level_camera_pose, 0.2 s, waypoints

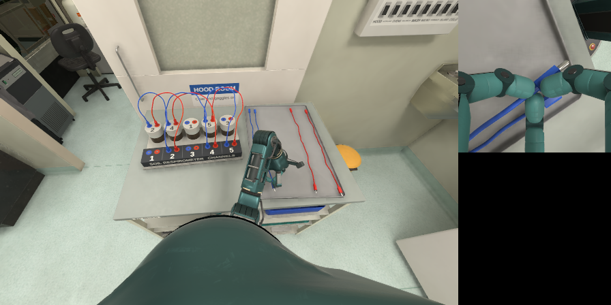R 186 667 319, 4 93 -37, -82 -18 -55, 8, tips 0 -9 136, 13 8 134, -10 6 136. Base. Head -8 54. Camera 1570, 0 81 58, 100 0 0
R547667330504593463418482445008t500500500i500500500m500500500 B500500500 E500500

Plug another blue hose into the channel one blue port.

R547665330504593463418481445000t500503498i500501500m505497497
